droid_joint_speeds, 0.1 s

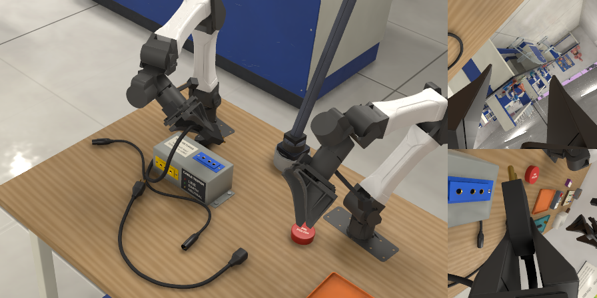R joints 23 3 98 71 37 -13, 257 -77 189, -24 76 -60, -53 42 74, 18. L joints 12 -43 129 37 104 -45, 325 318 220, 84 7 -53, 38 62 68, 69. Camera 1180 922 1234, -55 -55 -63, -74 67 6

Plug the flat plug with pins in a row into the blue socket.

[-0.05, -0.19, 0.05, 0.08, 0.10, -0.67, 0.89, -0.41, 0.24, -0.27, 0.31, -0.39, 0.48, 0.08]
